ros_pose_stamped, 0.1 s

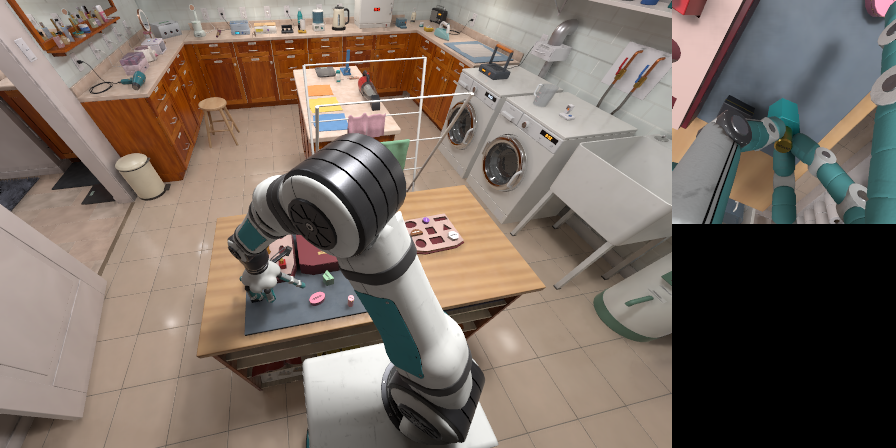R 411 310 108, 0 0 -100, -95 32 0, 9, tips 0 -12 146, 100 -33 140, 7 10 146, -8 11 147, -95 -31 143. Base. Camera 18 175 839, 64 -13 -75, -19 -98 0
pose: {position: {x: 0.4106, y: 0.3096, z: 0.1077}, orientation: {x: -0.582, y: 0.813, z: 0.001, w: 0.003}}
gripper: {position: 0.0090}
thumb: {thumb_x: 0.0000, thumb_y: -0.0122, thumb_z: 0.1463}
index: {index_x: 0.1002, index_y: -0.0327, index_z: 0.1397}
middle: {middle_x: 0.0073, middle_y: 0.0101, middle_z: 0.1462}
ring: {ring_x: -0.0075, ring_y: 0.0105, ring_z: 0.1467}
little: {little_x: -0.0950, little_y: -0.0307, little_z: 0.1432}
base: {forward: 0.0000, left: 0.0000, turn_left: 0.000}

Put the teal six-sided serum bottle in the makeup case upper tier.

pose: {position: {x: 0.4512, y: 0.3027, z: 0.1530}, orientation: {x: -0.564, y: 0.826, z: 0.000, w: 0.003}}
gripper: {position: 0.0000}
thumb: {thumb_x: 0.0000, thumb_y: 0.0028, thumb_z: 0.1373}
index: {index_x: 0.1001, index_y: -0.0326, index_z: 0.1402}
middle: {middle_x: 0.0003, middle_y: 0.0000, middle_z: 0.1392}
ring: {ring_x: 0.0004, ring_y: -0.0006, ring_z: 0.1387}
little: {little_x: -0.0997, little_y: -0.0321, little_z: 0.1397}
base: {forward: 0.0000, left: -0.0001, turn_left: 0.000}
